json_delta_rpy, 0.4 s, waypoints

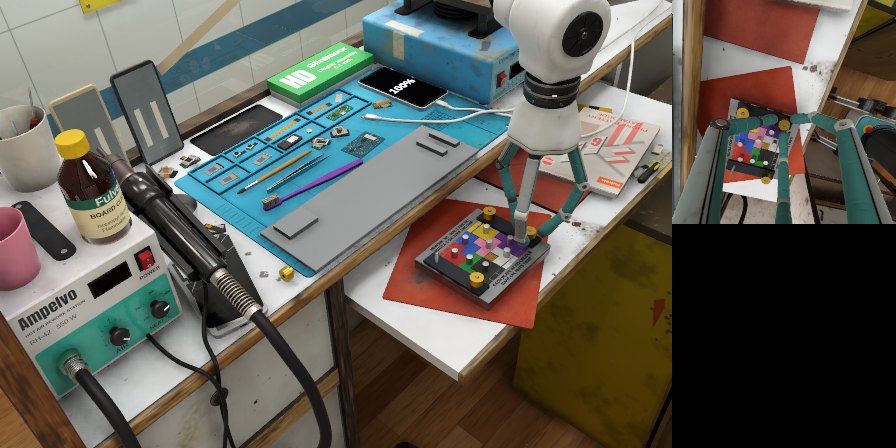R 546 -107 750, 0 0 -100, -97 23 0, 23, tips 0 -18 199, 16 9 199, -16 8 199. Base. Camera 235 498 1339, 57 -49 -65, -70 -71 -8

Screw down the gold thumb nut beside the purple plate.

{"arm": {"position": {"x": -0.4, "y": -0.6, "z": -1.0}, "rotation": {"roll": 0.2, "pitch": 0.0, "yaw": 41.3}, "thumb": {"thumb_x": 0.0, "thumb_y": -0.9, "thumb_z": -0.1}, "index": {"index_x": 0.3, "index_y": 0.6, "index_z": 0.0}, "middle": {"middle_x": 0.3, "middle_y": 1.1, "middle_z": -0.1}}, "base": {"forward": -0.2, "left": -0.1, "turn_left": 0.0}}
